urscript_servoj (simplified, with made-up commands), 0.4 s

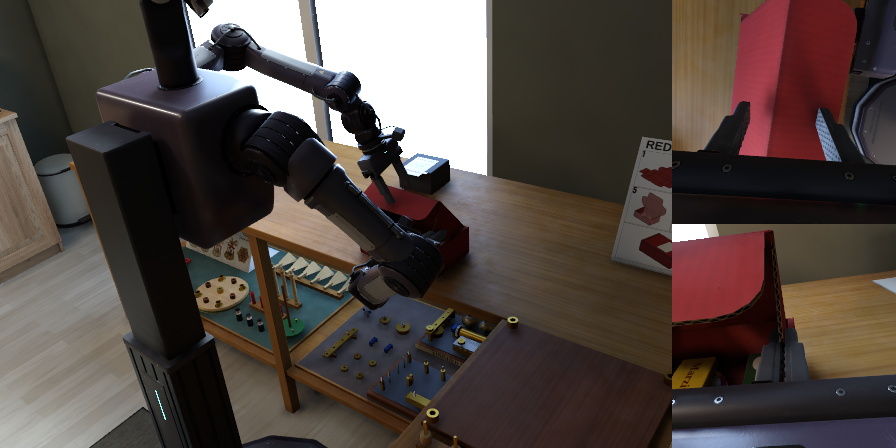R joints 24 40 -87 88 67 -22 47, 544 -193 885, 99 -3 -11, -3 -100 -2, 2. L joints 100 9 -117 85 -44 6 80, 540 -75 977, 19 -33 -93, -98 -6 -18, 64. Torso joints 799. Base. Camera -564 -1009 1723, 60 63 -49, 67 -73 -12
right: servoj([0.4103, 0.6989, -1.5223, 1.5301, 1.1751, -0.3914, 0.8205])
right: rq_move(250)
left: servoj([1.7528, 0.1652, -2.0413, 1.4765, -0.7707, 0.1018, 1.4044])
left: rq_move(108)
set_torso([0.799])
set_base([0.000, 0.000, 0.0000])

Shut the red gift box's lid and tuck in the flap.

right: servoj([0.4151, 0.7082, -1.5181, 1.5449, 1.1549, -0.4073, 0.8263])
right: rq_move(255)
left: servoj([1.6988, 0.0910, -2.0801, 1.3370, -0.7654, 0.1186, 1.3513])
left: rq_move(107)
